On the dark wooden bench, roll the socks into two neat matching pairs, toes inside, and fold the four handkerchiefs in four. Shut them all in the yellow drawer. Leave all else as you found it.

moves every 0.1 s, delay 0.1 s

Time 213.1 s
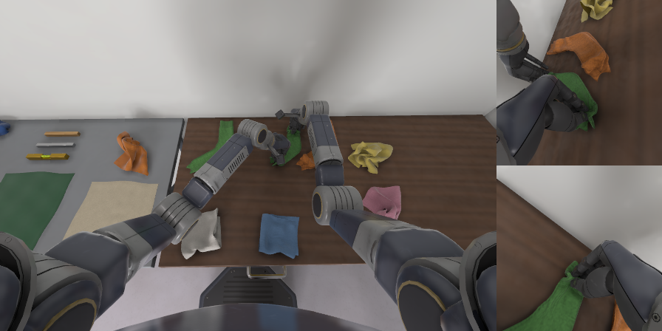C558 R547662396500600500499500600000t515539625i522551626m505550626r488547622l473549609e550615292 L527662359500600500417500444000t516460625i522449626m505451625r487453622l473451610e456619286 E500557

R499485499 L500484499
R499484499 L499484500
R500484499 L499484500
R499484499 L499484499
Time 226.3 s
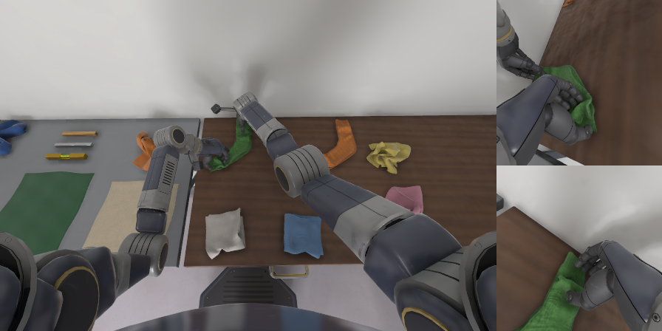C558 R496659402500600501500499600045t515517625i521577625m504577625r488577622l472579610e528596303 L471664355500600500417500445044t515483624i521424625m504424625r487423622l472421609e439629269 E500557

R501489498
R501488498
R501489498
R502488498500499501500
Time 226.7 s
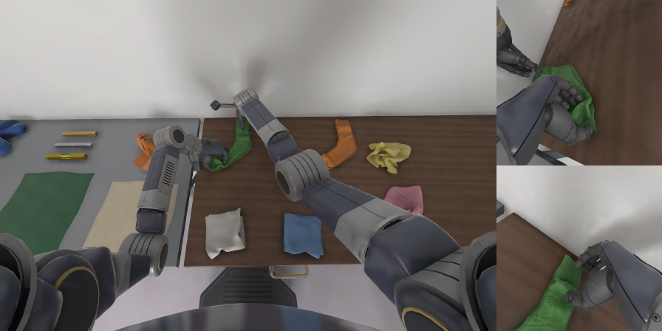C558 R496655401500600502500498600045t515517625i521577625m504577625r488577622l472579610e529597302 L471664355500600500417500445044t515483624i521424625m504424625r487423622l472421609e439629269 E500557

R503487497501498501500
R505486495502498500500
R507486494502498500500
R511486493502498500500
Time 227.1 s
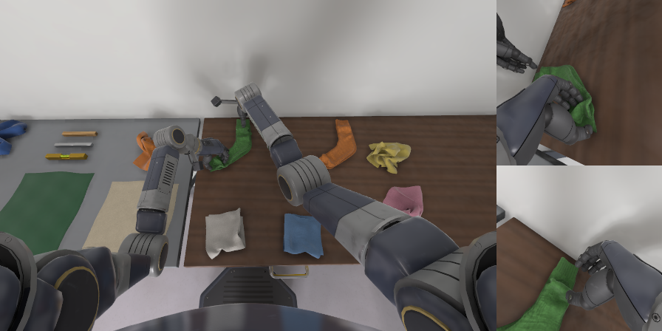C558 R497649401500600504497496600045t515517625i521577625m504577625r488577622l472579610e531602300 L471664355500600500417500445044t515483624i521424625m504424625r487423622l472421609e439629269 E500557

R514486491502498500500
R518486488501497500500
R521486486501497501500
R524486485502497501500
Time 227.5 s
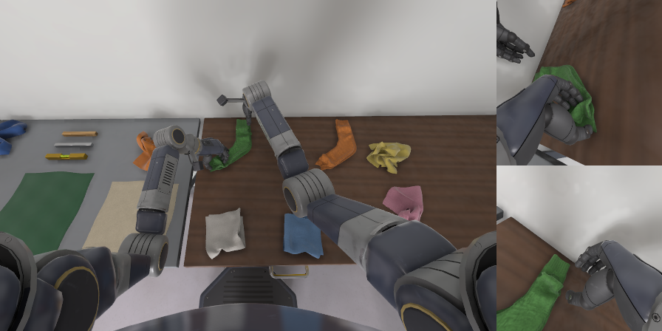C558 R504643396499600506493494600045t515517625i521577625m504577625r488577622l472579610e536610295 L471664355500600500417500445044t515483624i521424625m504424625r487423622l472421609e439629269 E500557

R527486483502497500500
R529487481502498500500
R531488480501498500500
R533489480501497500500
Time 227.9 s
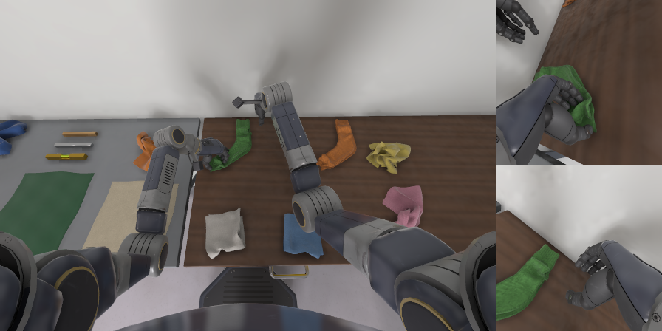C558 R516638389498600509490490599045t515517625i521577625m504577625r488577622l472579610e542618287 L471664356500600500417500445044t515483624i521424625m504424625r487423622l472421609e439629269 E500557

R533489480501497500500
R533490479501498500500
R532491479501498500500
R531492480501498500500
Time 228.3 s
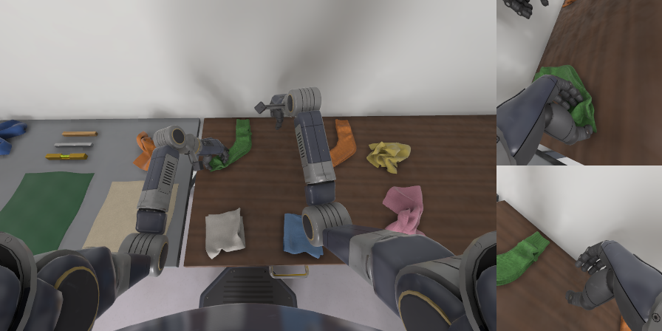C558 R530633380498599512486488598045t515517625i521577625m504577625r488577622l472579610e547623280 L471664356500600500417500445044t515483624i521424625m504424625r487423622l472421609e439629269 E500557

R531493481501498500500
R529494482501499500500
R527494483501499500500
R525495485
